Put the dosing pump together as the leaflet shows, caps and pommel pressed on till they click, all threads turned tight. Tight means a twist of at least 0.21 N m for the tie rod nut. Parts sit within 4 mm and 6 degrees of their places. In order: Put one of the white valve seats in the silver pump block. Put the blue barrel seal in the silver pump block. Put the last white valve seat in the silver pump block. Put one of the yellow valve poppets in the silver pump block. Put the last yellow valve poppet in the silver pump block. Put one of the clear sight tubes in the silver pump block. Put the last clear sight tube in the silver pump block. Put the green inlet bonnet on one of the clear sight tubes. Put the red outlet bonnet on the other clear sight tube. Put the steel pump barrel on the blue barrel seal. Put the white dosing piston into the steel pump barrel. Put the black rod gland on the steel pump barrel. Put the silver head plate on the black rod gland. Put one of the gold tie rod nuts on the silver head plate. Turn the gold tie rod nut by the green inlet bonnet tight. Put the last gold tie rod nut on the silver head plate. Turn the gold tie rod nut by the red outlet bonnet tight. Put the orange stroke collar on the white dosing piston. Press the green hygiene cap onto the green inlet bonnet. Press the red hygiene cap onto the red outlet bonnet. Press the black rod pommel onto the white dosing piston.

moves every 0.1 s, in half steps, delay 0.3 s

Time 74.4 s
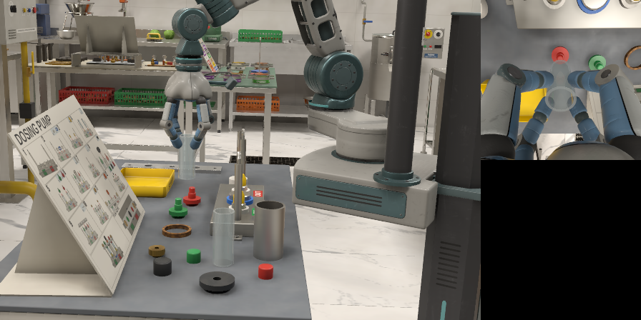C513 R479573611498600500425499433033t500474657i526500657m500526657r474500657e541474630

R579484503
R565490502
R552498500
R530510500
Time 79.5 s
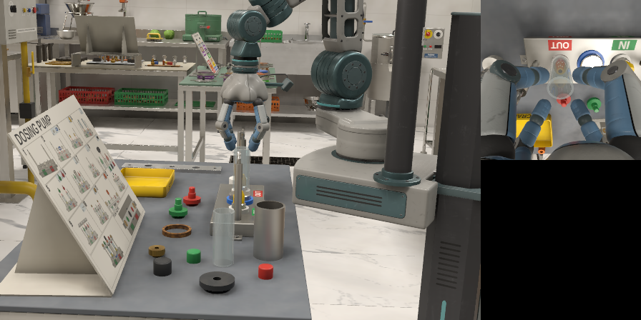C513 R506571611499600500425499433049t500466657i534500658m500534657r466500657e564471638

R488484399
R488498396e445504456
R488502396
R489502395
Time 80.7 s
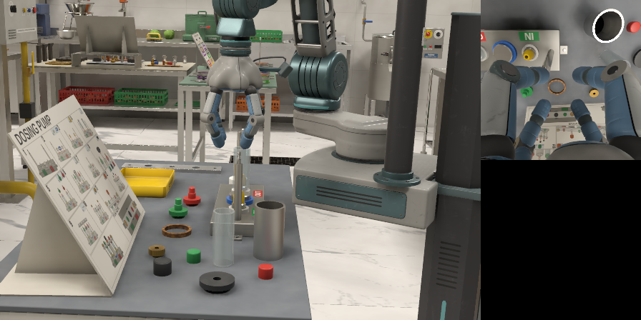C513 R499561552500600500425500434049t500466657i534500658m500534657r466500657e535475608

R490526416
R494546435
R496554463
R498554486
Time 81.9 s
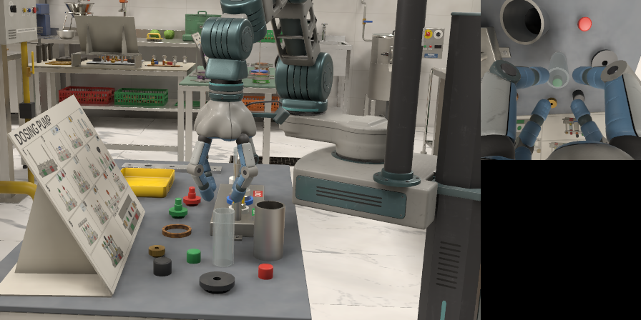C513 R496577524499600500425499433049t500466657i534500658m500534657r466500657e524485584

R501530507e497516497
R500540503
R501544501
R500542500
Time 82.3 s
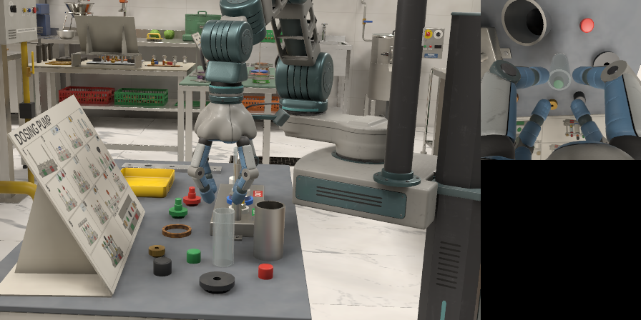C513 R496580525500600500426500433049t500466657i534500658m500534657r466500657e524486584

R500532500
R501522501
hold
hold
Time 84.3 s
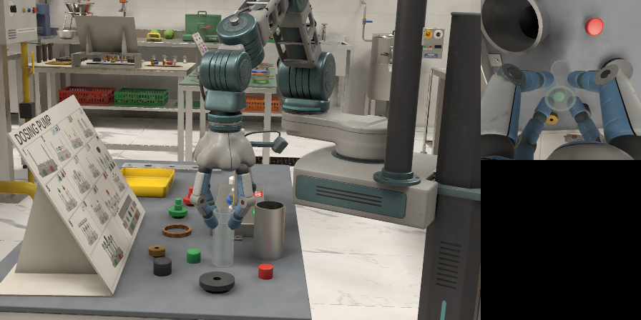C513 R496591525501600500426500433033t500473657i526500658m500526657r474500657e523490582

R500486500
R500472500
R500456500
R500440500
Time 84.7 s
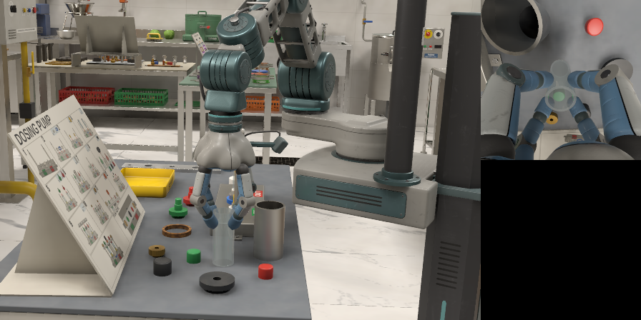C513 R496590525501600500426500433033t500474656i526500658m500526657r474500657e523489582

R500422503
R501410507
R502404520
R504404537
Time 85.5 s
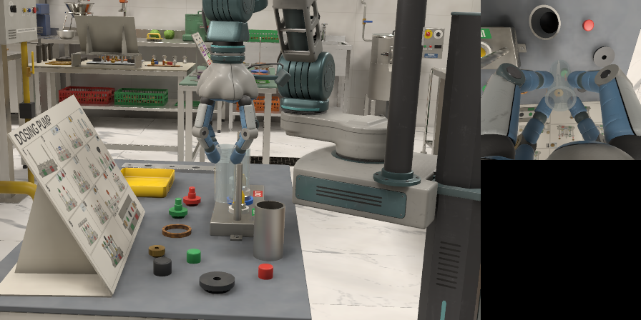C513 R497557532500600499426500433033t500474656i526500658m500526657r474500657e529478596

R515460601
R514464602
R515474604
R516490602
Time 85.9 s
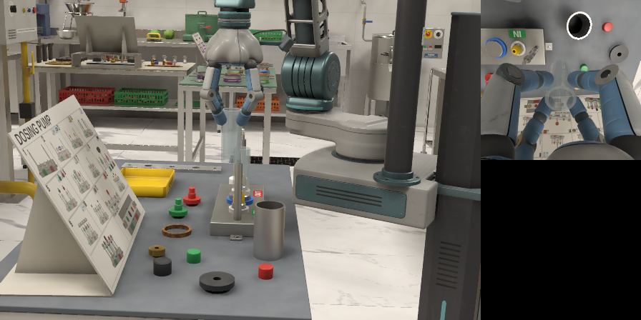C513 R500546552500600499426499433033t500474656i526500658m500526657r474500657e538473614

R513528587
R509566565
R504586537
R502588514501500499500
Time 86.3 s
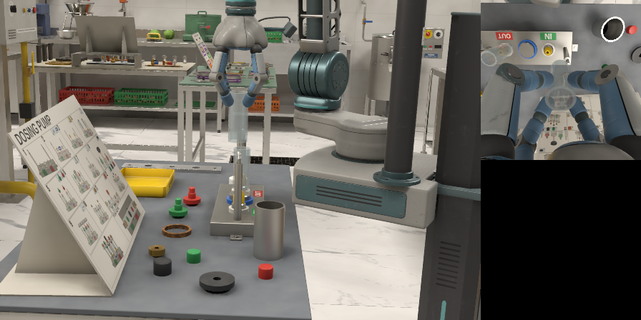C513 R503545573500600499426499433033t500474656i526500658m500526657r474500657e548471628

R500576503
R500562500e489508480
R501544499
R503528500
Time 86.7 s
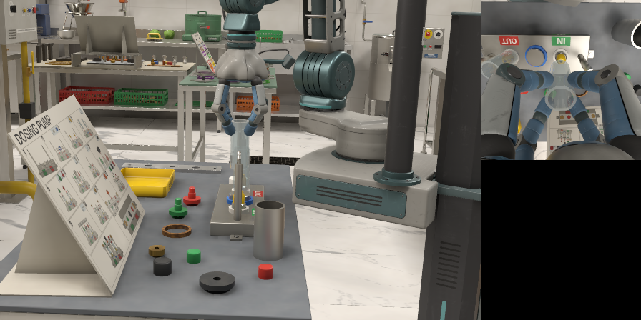C513 R503563578501600500426501433033t500474656i526500658m500526657r474500657e548471627

R500514500
hold
hold
hold
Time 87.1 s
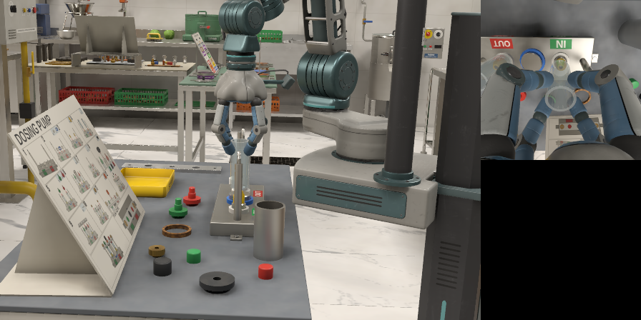C513 R504570578501600500426501433033t500474656i526500658m500526657r474500657e547472625

hold
R501502499499500501500
R501504499497500503500
R501508499
R500510500
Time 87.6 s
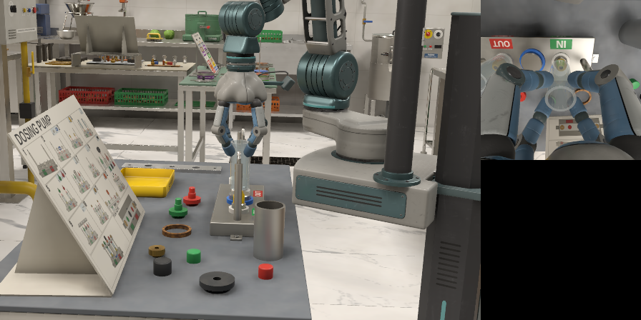C513 R504570578501600500426500433033t500474656i526500658m500526657r474500657e547472625

R500512500
R500512500
R500510500
R500510500
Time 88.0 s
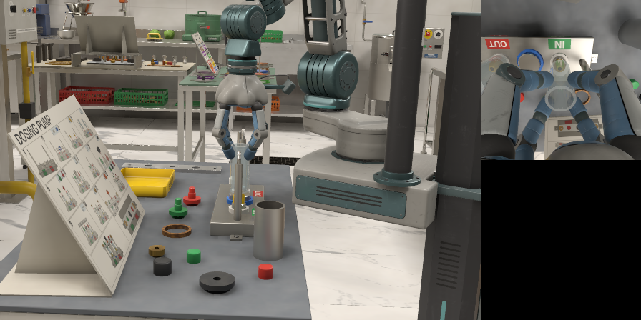C513 R504572577500600499426499433033t500474656i526500658m500526657r474500657e547472625

R500510500
R500512500
R500512500
R500512500
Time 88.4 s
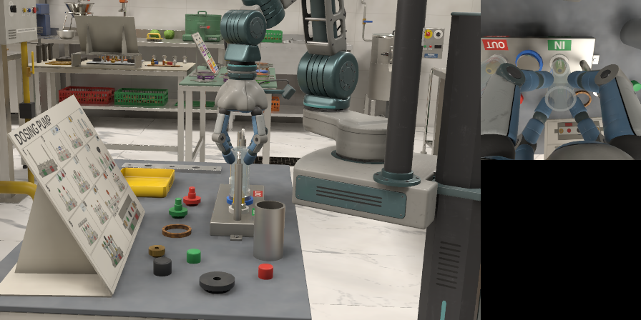C513 R504575577500600499426499433033t500474656i526500658m500526657r474500657e546473624

R501510501
R501510501
R500510500
R499510499
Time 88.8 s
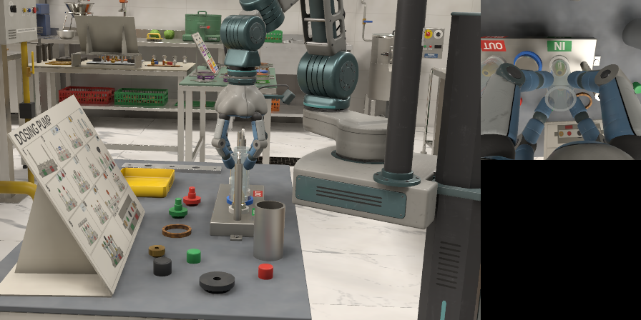C513 R504577577500600499426499433033t500474656i526500658m500526657r474500657e545473623

R500512500
R500512500
R500508500
Rt500507497i484500492m499486494
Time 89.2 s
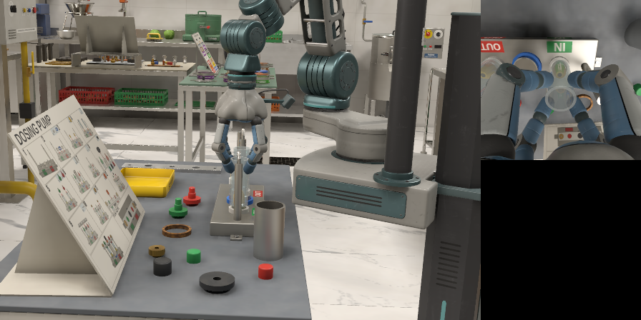C513 R504580577500600499426499433033t500474656i526500658m500526657r474500657e544473622

hold
R500500500
hold
hold
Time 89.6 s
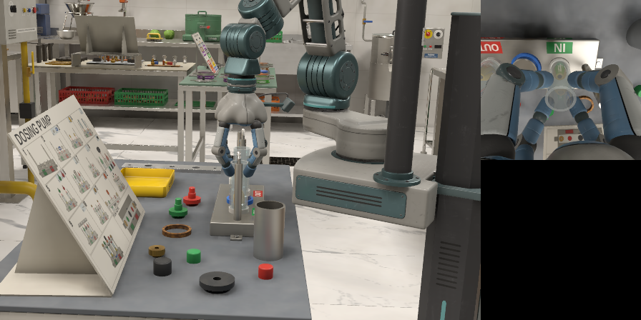C513 R504581577500600499426499433033t500473656i526500657m500526657r474500657e544473621

Rt500506498i488500495m499489496r512500495
Rt500502500i496500499m500496499r504500499
Rt500499500i501500500m500501500r499500500
Rt500497500i503500500m500503500r497500500
Rt500496500i504500500m500504500r496500500
Rt500497500
Ri504500500m500504500r497500500
Rt500499500
Rr498500500
R501488501t500499501
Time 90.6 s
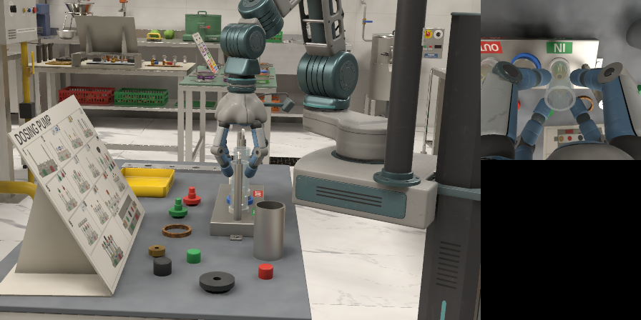C513 R504581577500600499426499433044t500469657i532500658m500532657r469500658e544473621

R499474501m500501500
R496460501
R487452504t500497500i503500500m500503500r498500500
R464458512
R437476521i502500500r498500500
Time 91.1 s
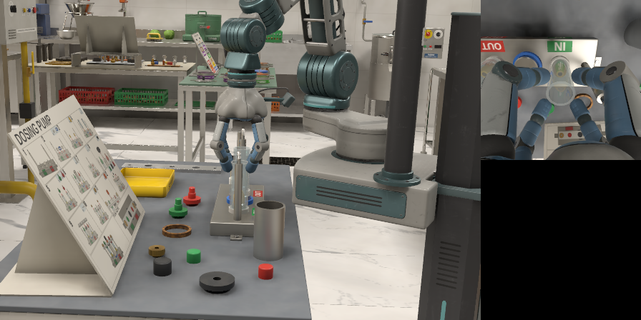C513 R503576578500600499426499433046t500468658i533500658m500533657r467500658e545473623

R416500527
R406518531503502500500
R406534531
R411544528
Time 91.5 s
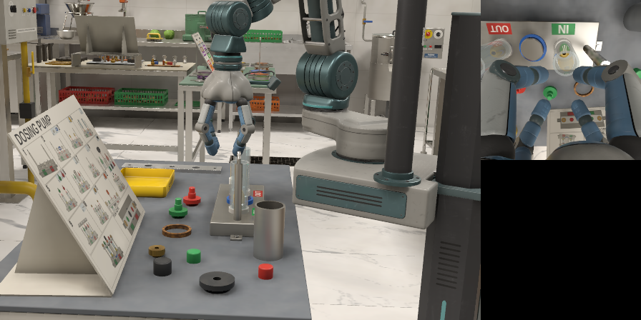C513 R494570581500600499426499433051t500465658i535500658m500535657r466500658e544473624

R433560522
R456572514
R479570506e465528486
R491560503e478524491
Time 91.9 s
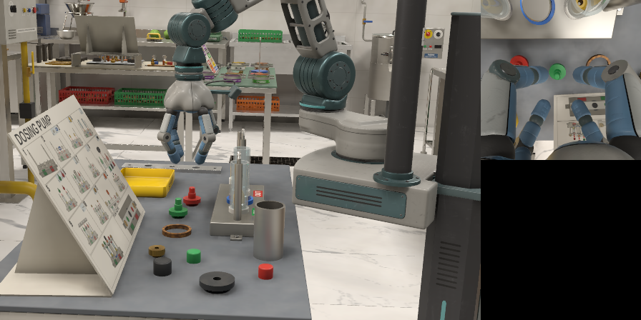C513 R473580587501600500425500433052t500465658i535500658m500535657r465500658e527478618

R500544500e486518491
R501530501
R500516500
R500504500
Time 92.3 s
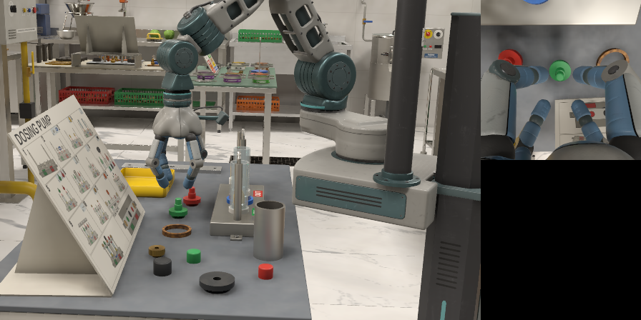C513 R470592588500600500425500433052t500465658i535500658m500535657r465500658e521483616

hold
hold
R500510500
R501522501
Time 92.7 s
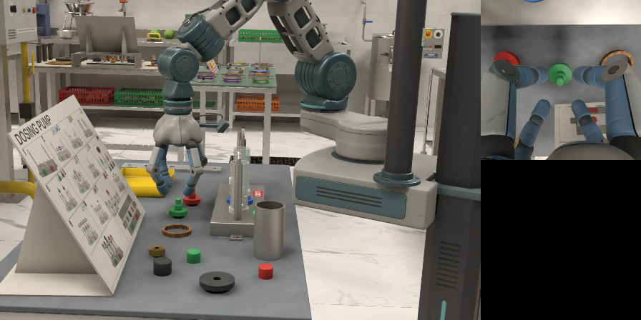C513 R471594588500600500425500433052t500465658i535500658m500535657r465500658e520484615

R501534501
R501542501
R501544501
R501540501
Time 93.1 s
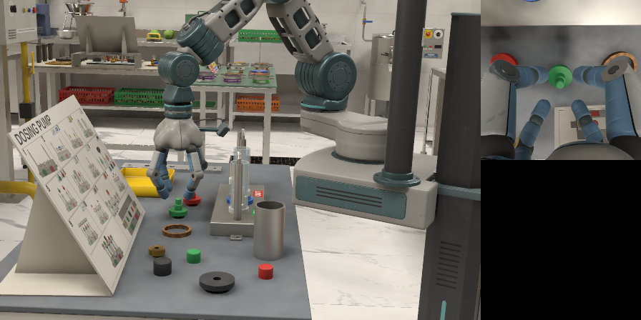C513 R471599588500600500425500433052t500465658i535500658m500535657r465500658e518486614

R501530501
R501520501
R500510500
hold
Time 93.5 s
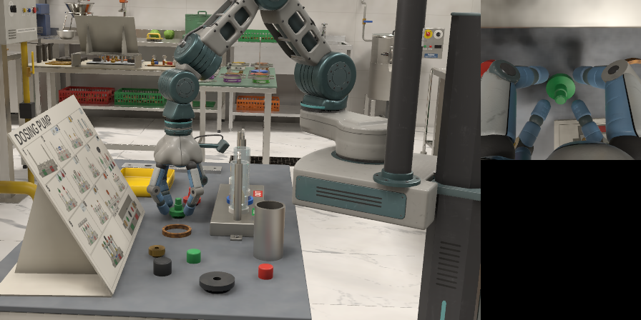C513 R471607589500600500425500433052t500465658i535500658m500535657r465500658e514489612

hold
Rt500505500i495500500m500495500r505500500
hold
Rt500505500i495500500m500495500r505500500
Rt500505500i495500500m500495500r506500500
Rt500505500i495500500m500495500r505500500
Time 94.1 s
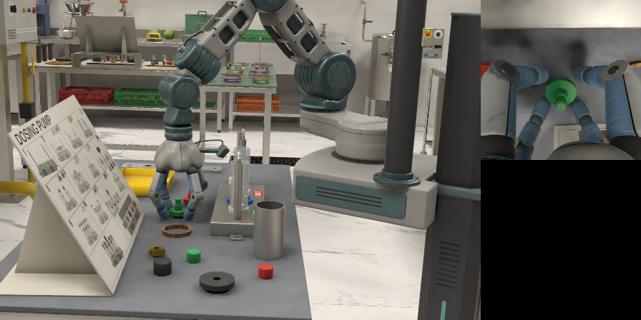C513 R471608588500600500425500433048t500467658i533500658m500533657r467500658e514490612

Rt500505500i495500500m500495500r506500500
Rt500502499i496500499m500497499r504500499
Rt500506497i490500496m500491496r510500496
Rt500510495i485500493m500485493r516500493
Ri484500492m500484493r516500492
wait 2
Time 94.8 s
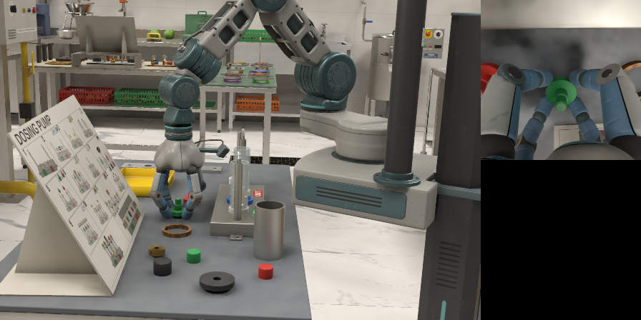C513 R471608589500600500425500433037t500472658i528500658m500528658r472500658e514490612

R500488500
R500476500
R501462499
R503448500
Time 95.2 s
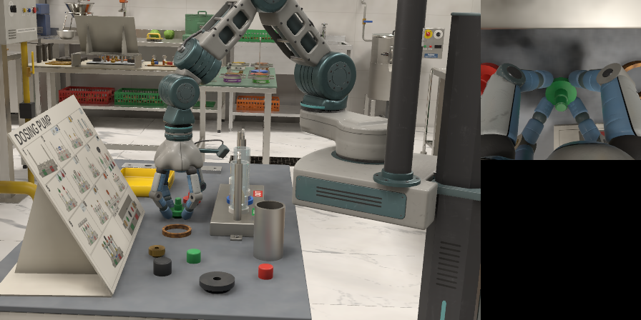C513 R471608588500600500425500433036t500473657i527500657m500528657r473500657e514489612

R504434499
R511422498
R524416491
R542416486
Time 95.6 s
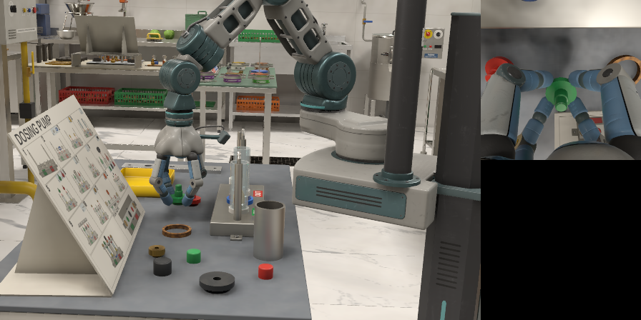C513 R471599588500600500425499433036t500473657i527500657m500528657r473500657e518486614

R557424482
R569434477
R577444474
R582452473
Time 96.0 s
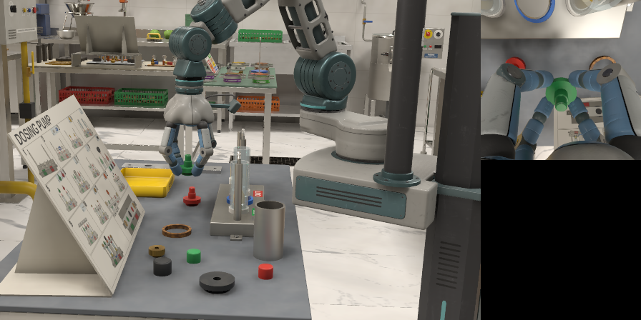C513 R479579586499600500425499433036t500473657i527500657m500528657r473500657e532477619

R579460476
R570468478
R552492482
R534518487
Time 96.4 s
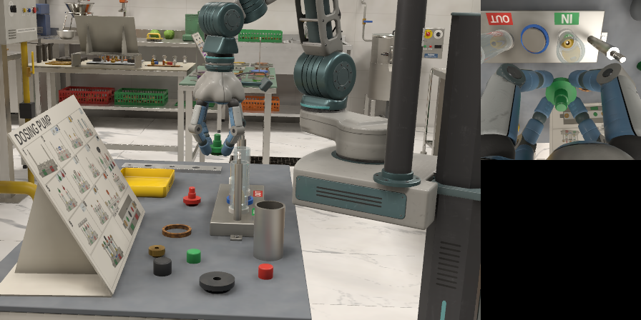C513 R496569580499600500425499434036t500473657i527500657m500528657r473500657e545472625

R516528493
R506524497
hold
R500504500
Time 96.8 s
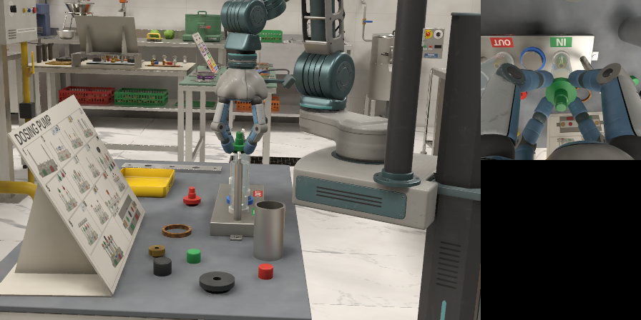C513 R504569578499600500425499433036t500473657i527500657m500528657r473500657e547472626

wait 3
R500502500
R499504501
R499506501
R500508500
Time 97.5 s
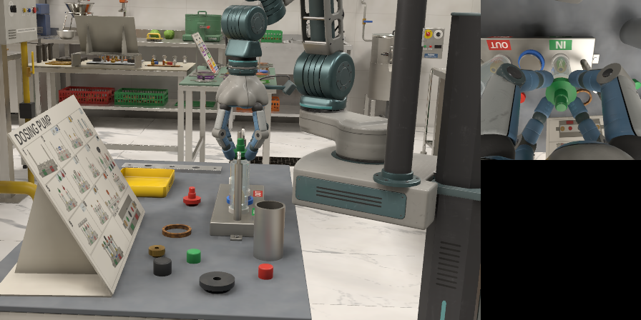C513 R504572578500600500425500433036t500473657i527500657m500528657r473500657e546472625

R500510500
R500510500
R500508500
R500508500
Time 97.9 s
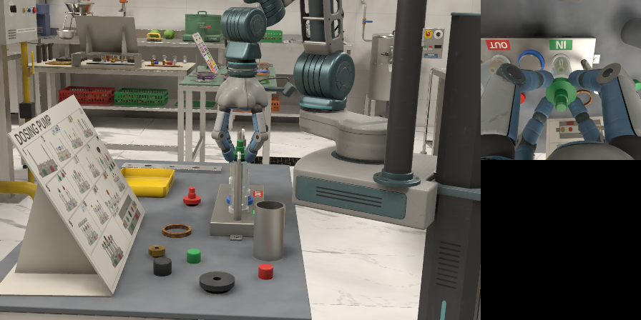C513 R504574578500600500425500433036t500473657i527500657m500528657r473500657e546472624

R500506500
R500504500
hold
hold
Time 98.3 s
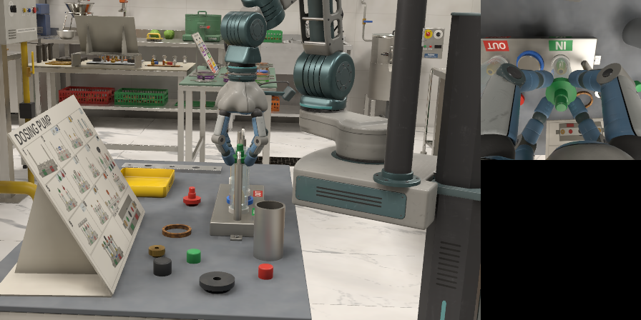C513 R504575578500600500425500433036t500473657i527500657m500528657r473500657e545472624

hold
Rt500504498i492500497m500492497r508500497
Rt500500501i499500500m500499500r501500500
Rt500498500i502500500m500502500r498500500
Rt500496500i504500500m500504500r496500500
Rt500495499i505500499m500505499r494500499
